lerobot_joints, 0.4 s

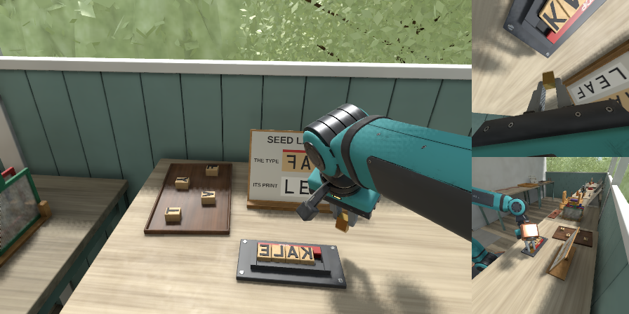R joints -33 -19 122 -24 63 64, 484 180 87, 41 -17 -89, 38 92 1, 20. Camera -29 231 475, 83 28 -48, 32 -95 0
{"j1.pos": -33.3, "j2.pos": -19.0, "j3.pos": 122.0, "j4.pos": -24.3, "j5.pos": 63.2, "j6.pos": 64.4, "grip.pos": 18}

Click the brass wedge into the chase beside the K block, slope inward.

{"j1.pos": -41.1, "j2.pos": -14.3, "j3.pos": 118.6, "j4.pos": -26.1, "j5.pos": 81.4, "j6.pos": 105.3, "grip.pos": 0}
